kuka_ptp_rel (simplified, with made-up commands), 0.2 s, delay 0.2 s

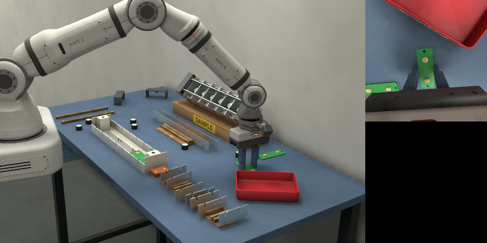R joints 15 60 75 0 45 66, 691 -171 12, 0 0 -100, -99 -15 0, 31. Torso joints 532. Base. Camera 35 -1371 670, 33 87 -36, 94 -35 0

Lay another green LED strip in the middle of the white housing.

PTP_REL {A1 -0.02, A2 -1.64, A3 0.78, A4 0.00, A5 0.83, A6 0.02}
GRIP(0.1)
